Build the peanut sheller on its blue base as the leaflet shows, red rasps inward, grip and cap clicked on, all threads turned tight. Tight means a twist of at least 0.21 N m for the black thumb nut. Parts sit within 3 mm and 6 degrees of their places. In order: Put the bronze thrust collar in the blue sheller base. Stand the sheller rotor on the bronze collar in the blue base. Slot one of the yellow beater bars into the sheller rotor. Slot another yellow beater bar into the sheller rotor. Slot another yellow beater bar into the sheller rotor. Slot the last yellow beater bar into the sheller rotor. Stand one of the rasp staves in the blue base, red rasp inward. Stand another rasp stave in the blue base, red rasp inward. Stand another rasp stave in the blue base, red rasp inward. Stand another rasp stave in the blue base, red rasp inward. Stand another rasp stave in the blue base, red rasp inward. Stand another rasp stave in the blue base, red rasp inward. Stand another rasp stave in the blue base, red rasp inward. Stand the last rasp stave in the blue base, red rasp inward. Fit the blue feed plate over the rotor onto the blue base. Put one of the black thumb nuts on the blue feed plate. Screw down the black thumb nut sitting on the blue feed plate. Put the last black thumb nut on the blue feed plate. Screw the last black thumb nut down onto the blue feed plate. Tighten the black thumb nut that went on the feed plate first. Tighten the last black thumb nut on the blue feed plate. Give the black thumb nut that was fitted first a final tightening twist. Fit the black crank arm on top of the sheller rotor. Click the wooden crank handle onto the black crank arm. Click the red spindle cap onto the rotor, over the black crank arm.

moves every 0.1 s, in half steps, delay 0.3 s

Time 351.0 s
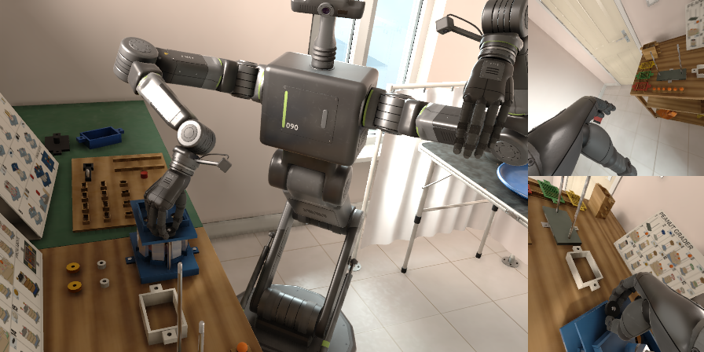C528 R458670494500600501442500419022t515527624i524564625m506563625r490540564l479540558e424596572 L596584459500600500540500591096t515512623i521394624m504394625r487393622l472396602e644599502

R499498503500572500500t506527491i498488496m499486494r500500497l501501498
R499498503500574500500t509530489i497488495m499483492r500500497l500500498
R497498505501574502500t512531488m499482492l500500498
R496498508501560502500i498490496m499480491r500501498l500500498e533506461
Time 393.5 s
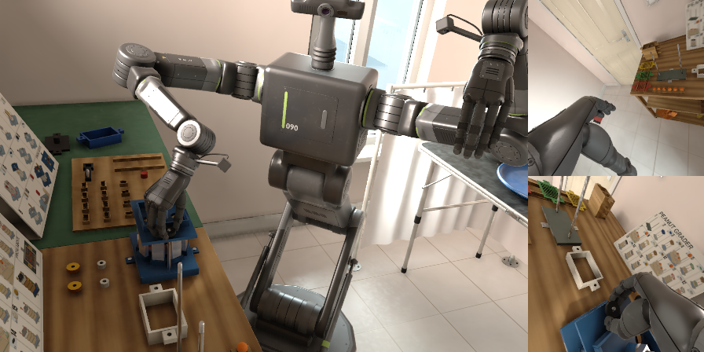C528 R458670494500600501441501419025t515526624i524566625m507565626r490540566l478539560e423600573 L596585459500600500540500591096t515512623i521394624m504394625r487393622l472396602e644600502

R499498503500520500500t503530489i498485495m499484493r500500497
R499498503500532500500t502523492i498489497m499487495l501500497e517494475
R499498503500536500500t503525491i497488496m499486494r500500497
R499498503499538503500t505525491l500500498
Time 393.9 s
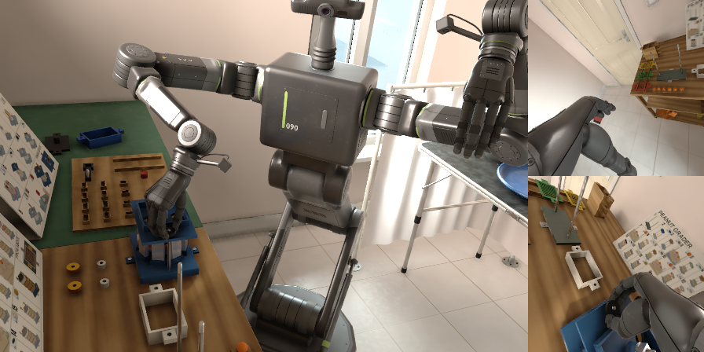C528 R458671494500600501439501421020t515529624i524565625m507564626r490540563l479539557e423600573 L596584459500600500540500591096t515512623i521394624m504394625r487393622l472396602e644600502

R499498503500538500500t507528489i497487495m500485493r500501497l500500498
R499498503500538500500t509531487i498485495m499483492
R497498503500536500500t510532486m499482491r500501498l500501498e519496475
R497498503500536500500t512532486r499501498
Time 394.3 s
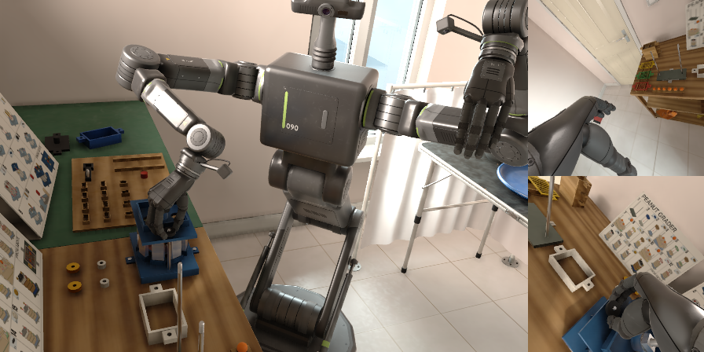C528 R459671494500600500421500438020t511530624i524564625m506564626r490540560l479539554e427599567 L596585459500600500540500592096t515512623i521394624m504394625r487393622l472396602e644600502

R497496503500538500500
R499496503500538500500t515532487m499481492r499501499l500501499
R499496503500538500500
R499498504500530500500t519533486m498481491r500502499
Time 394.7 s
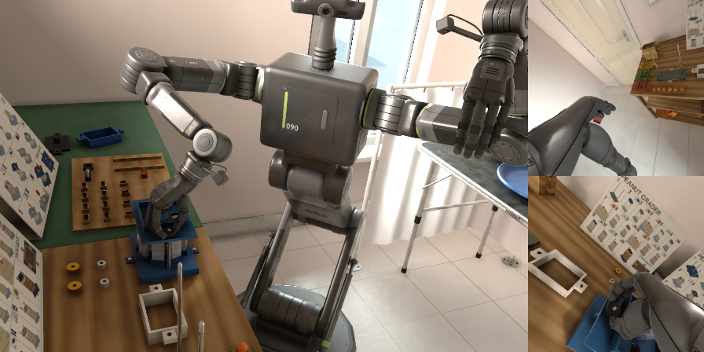C528 R458671494500600500409500460018t507530623i525562624m507564625r490541557l479540552e430599562 L596584459500600500540500591096t515512623i521394624m504394625r487393622l472396602e644600502

hold
R499498504t522533486m496480491l500501500
hold
Rt523533485i495486495
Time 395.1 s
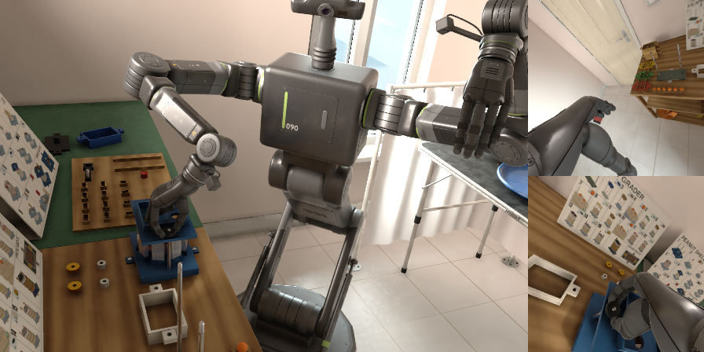C528 R458671494500600500402500480018t505531623i525562624m509564626r490542556l478541551e434601557 L596584459500600500540500591096t515512623i521394624m504394625r487393622l472396602e644600502

Rt515525491i496488496m500489495
Rt506509498i498495499m501497499
R500496500500504500500t500499500i501500500m501501500
Rt500499500i500501500m501502500
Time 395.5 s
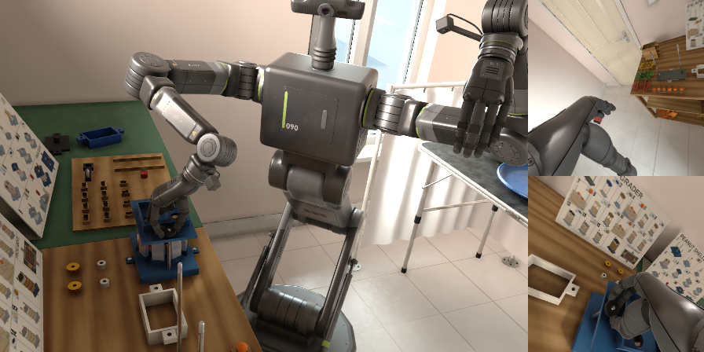C528 R458671494500600500402500481016t507531623i526564625m505560625r490543556l478542551e434601557 L596584459500600500540500591096t515512623i521394624m504394625r487393622l472396602e644600502

R500498500t501498500i500502500m500502500
Rt501498500i500502500m500502500
Rt503494500i500506500m500506500r500499501l500499501
Rt507490501i499509500m500510500r500500503l500498503
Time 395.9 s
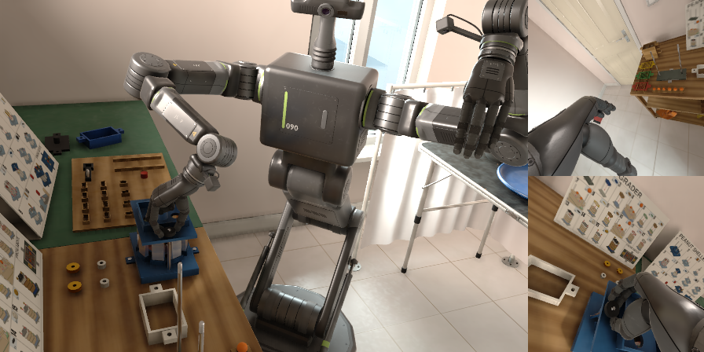C528 R458670494500600500402500482020t505529623i526565625m506563625r490543556l478542551e434601557 L596584459500600500540500591096t515512623i521394624m504394625r487393622l472396602e644600502

R499498503t509491501i498507500m501511499r500499505l501498505
Rt506496501i498502500m500505500r500497505l501499503
Rt503500500r500498505l501498503
Rt501502500m500498500r500500503l501499503
